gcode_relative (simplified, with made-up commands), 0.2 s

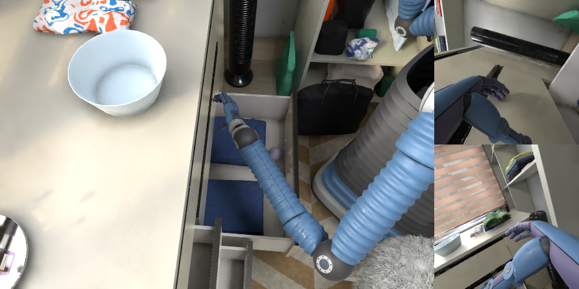R 532 -34 1103, -1 93 -36, 100 4 9, 116, tips 15 -27 139, 23 111 142, 6 111 142, -11 111 137. L 649 448 528, 66 11 -74, -64 60 -48, 96, tips 15 14 142, 23 -97 142, 6 -97 142, -10 -98 137. Camera 48 951 1743, 37 -29 -88, -66 -76 -2

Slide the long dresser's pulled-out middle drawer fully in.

T2 G91 G1 X1.7 Y0.7 Z0.0 A0.0 B0.0 C0.0 S96.2
